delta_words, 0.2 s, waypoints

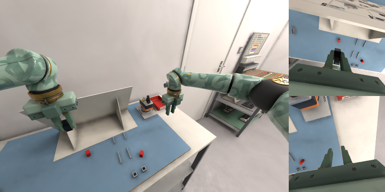R 149 367 429, 0 100 0, 87 0 49, 27. L -278 273 242, 0 100 0, 88 0 47, 19. Base. Head -8 31. Camera 492, 0 52 86, 100 0 0

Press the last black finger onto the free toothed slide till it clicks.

R right 1 tipaway 0 L right 0 tipaway 0 close 10 B515458501
